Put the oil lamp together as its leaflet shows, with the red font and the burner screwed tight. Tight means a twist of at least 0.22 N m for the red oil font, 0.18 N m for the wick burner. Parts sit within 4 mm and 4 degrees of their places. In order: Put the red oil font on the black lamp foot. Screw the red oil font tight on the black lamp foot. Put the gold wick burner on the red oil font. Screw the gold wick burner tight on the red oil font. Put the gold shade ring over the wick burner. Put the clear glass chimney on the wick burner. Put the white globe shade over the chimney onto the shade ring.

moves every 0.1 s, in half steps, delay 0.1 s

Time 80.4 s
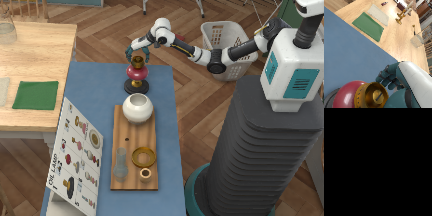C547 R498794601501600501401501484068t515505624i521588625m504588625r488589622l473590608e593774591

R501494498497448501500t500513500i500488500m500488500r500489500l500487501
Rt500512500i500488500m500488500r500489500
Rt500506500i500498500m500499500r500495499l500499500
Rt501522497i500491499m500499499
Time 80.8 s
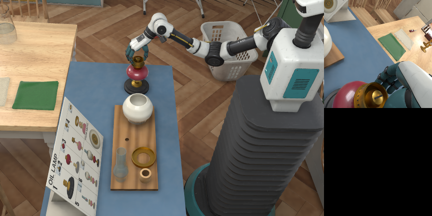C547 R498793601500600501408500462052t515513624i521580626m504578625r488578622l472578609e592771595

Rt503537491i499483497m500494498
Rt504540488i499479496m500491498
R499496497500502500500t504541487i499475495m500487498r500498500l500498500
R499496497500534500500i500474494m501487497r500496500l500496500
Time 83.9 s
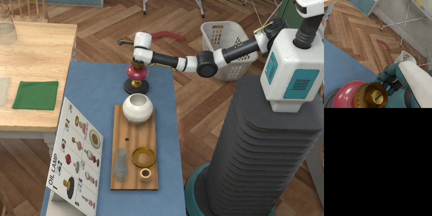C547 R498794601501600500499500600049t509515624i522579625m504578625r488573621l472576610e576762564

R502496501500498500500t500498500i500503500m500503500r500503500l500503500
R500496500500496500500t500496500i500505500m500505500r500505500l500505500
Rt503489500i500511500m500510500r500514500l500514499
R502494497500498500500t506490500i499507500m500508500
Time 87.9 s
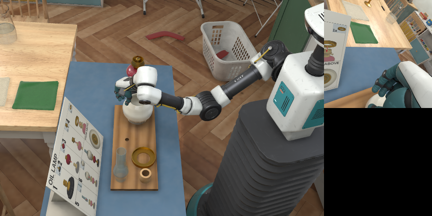C547 R486771508500600500429500571020t515529625i521564625m504564625r488565621l472567609e571764501

hold
R507510486500488500500
R514526473500474500500
R520546463500462500500
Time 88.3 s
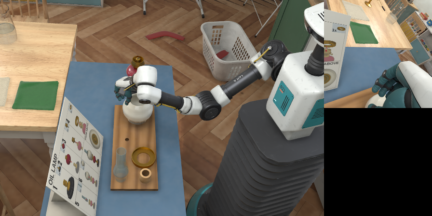C547 R486772508500600500427500569020t515529625i521564625m504564625r488565621l472567609e572765500

R522554457500454500500
R523564452500448500500
R522568450499444502500
R523570448499442502500
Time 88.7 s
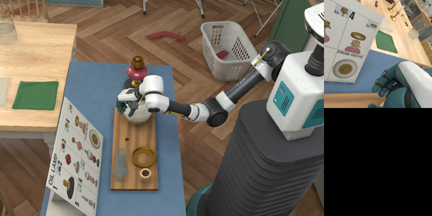C547 R490784499501600500409500542020t515529625i521564625m504564625r488565621l472567609e581773499

R526570447500444500500
R526574447500444500500
R525574449499444502500
R521574454499448502500
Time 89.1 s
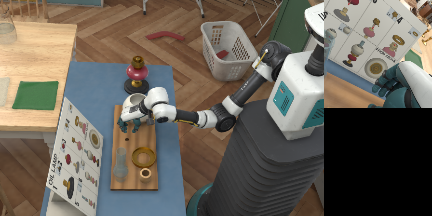C547 R494799489500600501400500502020t515529625i521564625m504564625r488565621l472567609e591780500

R518568459499456502500
R515558471500468500500
R511544481498480499500
R506522492498490499500
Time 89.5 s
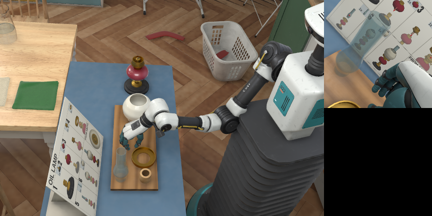C547 R498815480500600501405500469020t515529625i521564625m504564625r488565621l472567609e597784501

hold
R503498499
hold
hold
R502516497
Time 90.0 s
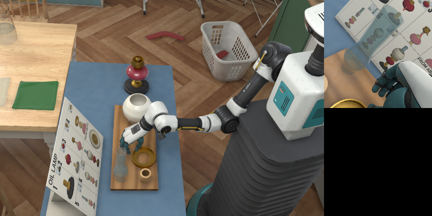C547 R498818479500600500406500466020t515529625i521564625m504564625r488565621l472567609e597784502

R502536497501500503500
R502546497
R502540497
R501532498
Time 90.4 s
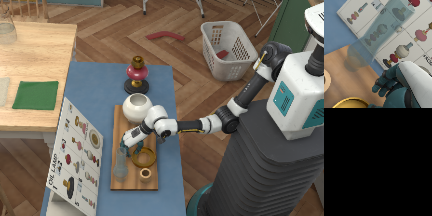C547 R498824479500600500406500466020t515529625i521564625m504564625r488565621l472567609e598785502

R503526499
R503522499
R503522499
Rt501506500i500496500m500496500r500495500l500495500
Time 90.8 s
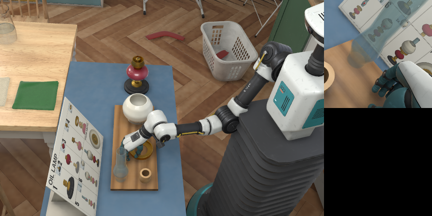C547 R498830479499600500406499466020t515529624i521564625m504564625r488565621l472567609e598785503

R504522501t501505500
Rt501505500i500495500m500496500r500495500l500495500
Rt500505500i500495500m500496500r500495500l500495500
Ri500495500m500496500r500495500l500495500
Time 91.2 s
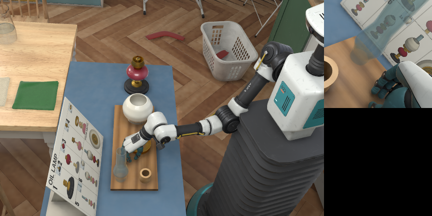C547 R498833479500600500406500466012t515533624i521560625m504561625r488560621l472562609e599786503

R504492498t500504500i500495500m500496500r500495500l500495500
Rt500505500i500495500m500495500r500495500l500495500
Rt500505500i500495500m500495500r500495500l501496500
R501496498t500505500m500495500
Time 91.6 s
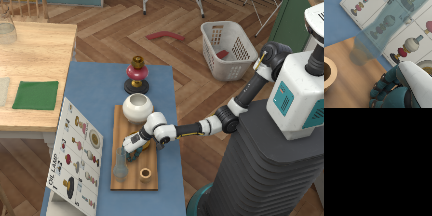C547 R498833479499600500406499466001t515538625i521554626m504555625r487554622l472556609e599786503

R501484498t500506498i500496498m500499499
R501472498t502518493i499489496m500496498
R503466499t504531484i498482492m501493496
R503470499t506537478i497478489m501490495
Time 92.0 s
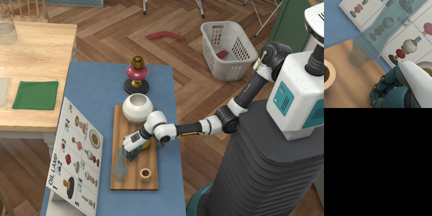C547 R498830479499600500406499466000t515543624i522552625m504552624r488551622l473553609e599786503

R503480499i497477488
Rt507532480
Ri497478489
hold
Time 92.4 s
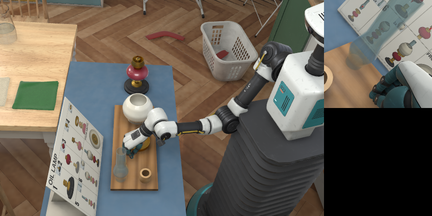C547 R498826479499600500406499466000t513549622i522550625m504551624r488551622l473553609e599785502

hold
hold
Rt507530481i497479489
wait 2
Rt507531481i497479489
R503494499t507530481
R500478507500496500500t505520488i498487493m501496497r500504500l499503500
R497460519500492500500t503498499i500502498m500506500r500508500l500506500
R488448540500484500500t502482502i500509499m500509500r500510500l500510500
R484448559500478500500t501481503i500512500m500510501r500509500
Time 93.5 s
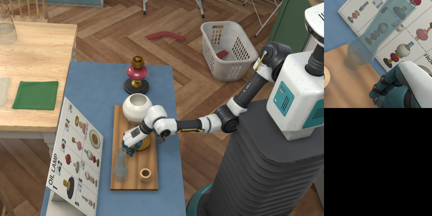C547 R498823481499600500407499464000t514548621i522553625m504553624r488554621l472556609e597785504

R483460568500474500500m500508501r500507500l500508500
R485478562499474497500i499505501m500505501
R489496548499480497500
R494510530500488500500
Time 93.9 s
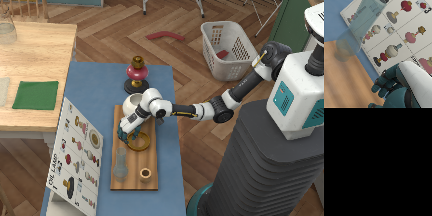C547 R494815495500600500415500447019t515530624i522564625m504564625r487564621l473567609e589784520

R498512513
R501504503500498500500
hold
hold
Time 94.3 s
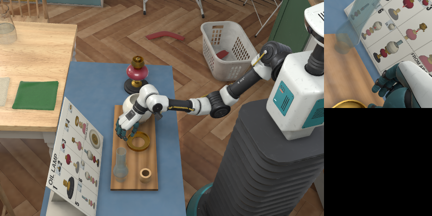C547 R493818498500600500418500443020t515529624i521564625m504564625r487565622l473567609e589784522

hold
hold
R503516499
R503536499
R503544499
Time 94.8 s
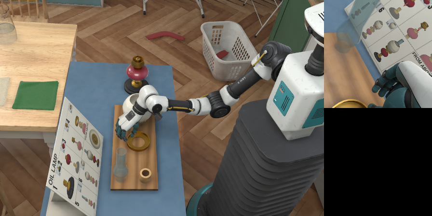C547 R493820498501600500418500443020t515529624i521564625m504564625r487565622l473567609e589784522

R501538498
R501532498
R503526499
R503522499501500503500
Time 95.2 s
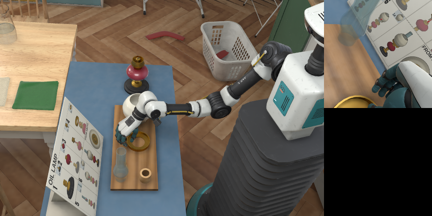C547 R493829498501600500418500443020t515529624i521564625m504564625r487565622l473567609e590784522

R504520498
R504512498
R503502499
hold
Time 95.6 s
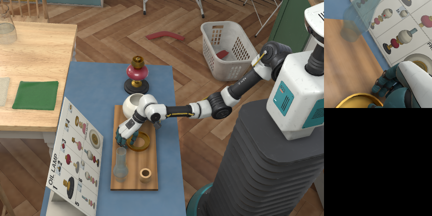C547 R493833498500600500418500443020t515529624i521564625m504564625r487565622l473567609e591785521

Rt500506500i500495500m500495500r500495500l500495500
hold
Ri500494500m500495500r500495500l500495500
Rt500505500i500494500m500495500r500495500l500495500
Rt500504500i500494500m500495500r500495500l500495500
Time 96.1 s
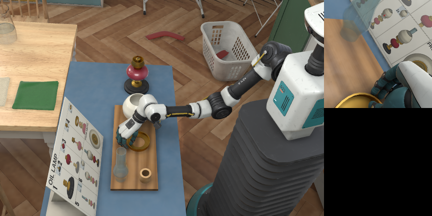C547 R493832498500600500418500443009t515535624i521558626m504559625r487559622l472562609e591785522

Rt500505500i500494500m500495500r500495500l500495500
Rt500505500i500495500m500494500r500495500l500495500
Rt500505500i500498500r500496500l500496500
Rt501514494i499491496m501497498r500494500l500494500
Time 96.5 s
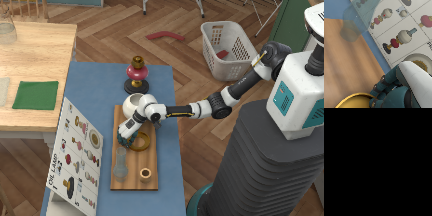C547 R493832498500600500418500443000t515539625i521553627m504553626r487553622l472555609e591785522

Rt504528486i498483492m501494496
R503496499t506538477i498478488m501491494
R501484498i499480489
R501470498t507538478i500477489m501489495r500499500l500499500
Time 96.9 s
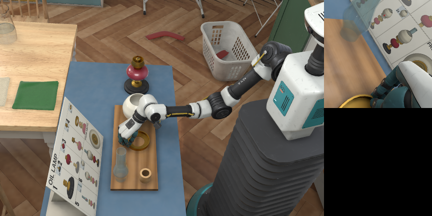C547 R493832498500600500418500443000t514542624i520552626m504552625r487548622l472550609e591785522

R501464498i498476488m501489494
R503466499t505536479m500488494r501494497
R503478499
hold
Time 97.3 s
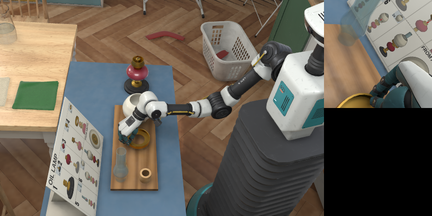C547 R493827498499600500418499443000t516542624i522552626m506552625r487547622l472549609e591785522

hold
hold
hold
R501466498501502498500
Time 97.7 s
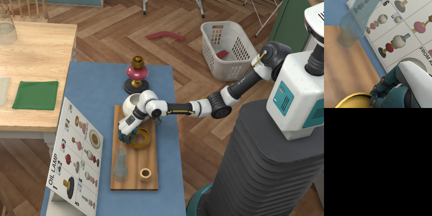C547 R493826498499600500418500443000t516542624i522552626m505552625r487546621l472549609e590784522

R502434501501508498500
R500400507501518498500
R501388520502530497500
R497382539501544496500
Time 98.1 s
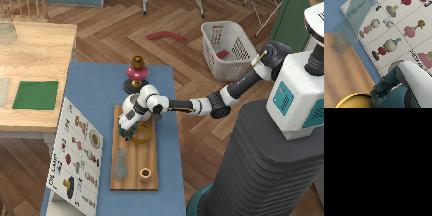C547 R493812499501600500413501451000t516542624i522552626m505552625r487546621l472549609e588783521

R497392561502554494500
R494404583502560494500
R494418598500562493500
R494432609500560493500
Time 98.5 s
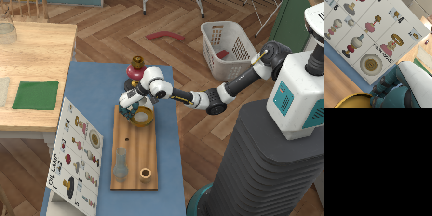C547 R492793511504600500402504482000t516542624i522552626m505552625r487546621l472549609e584780525

R494444616500556493500
R495452622501550496500
R495458625501548496500
R496464623498542496500
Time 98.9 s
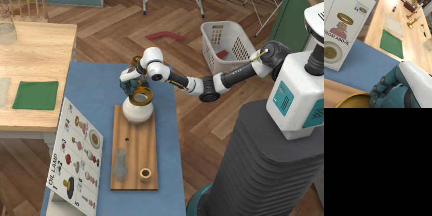C547 R491782535508600497403508523000t516542624i522552626m505552625r487546621l472549609e578774539

R496470623498538496500
R494474626499532497500
R495478625501526498500
R495482625500520500500t505537479i497475487
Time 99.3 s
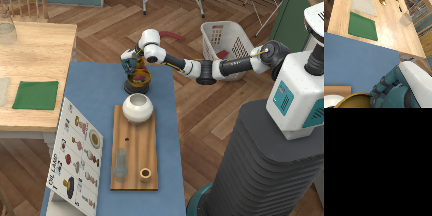C547 R489776561509599493413511549000t516542624i522552626m505552625r487546621l472549609e576765556

R497488626500514500500
R497494626
R496500623500502500500
R496510613
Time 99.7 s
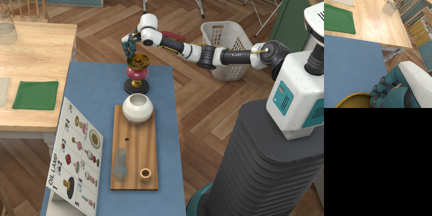C547 R488775588509599492419512558000t516542624i521552626m505552625r487545621l472549609e578755571

R497522597
R499532562
R500536532
R503526507
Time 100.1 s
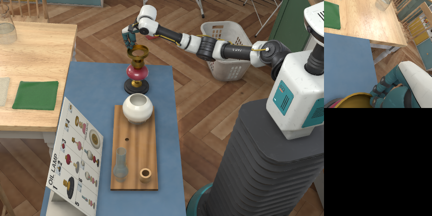C547 R487779609509599491419513558000t516542624i521552626m505551625r487545621l472549609e578749575

hold
hold
hold
Rr501498499
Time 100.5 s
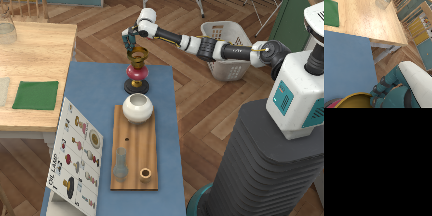C547 R487783610509599492419512558000t516542624i521552626m505551625r487545621l472549609e578750575

hold
hold
R502494497
hold
hold
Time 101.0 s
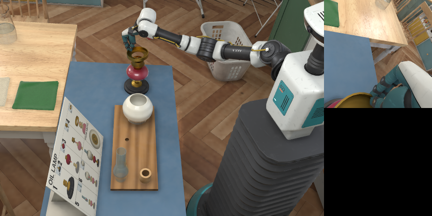C547 R487783610509599492419512558000t516542624i521552626m505551625r488546621l472549609e578750575

hold
R504504498
R504512501
R504516501
R504516501
